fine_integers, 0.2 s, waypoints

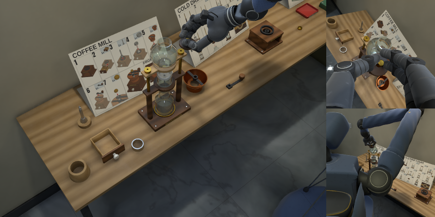R 840 -113 1245, 71 -11 -70, 17 -93 33, 2, tips 0 -13 177, 15 8 177, -15 16 179. Base. Camera 706 772 2059, 14 -58 -81, -97 -24 0
83968,-11322,124465,26554,4224,10836,219,0,-1275,17691,1517,751,17689,-1517,1639,17911,0,0,0

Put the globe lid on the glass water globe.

85327,-11472,124526,26546,4226,10840,0,0,-757,17501,1517,799,17692,-1517,894,17673,-2,-2,2
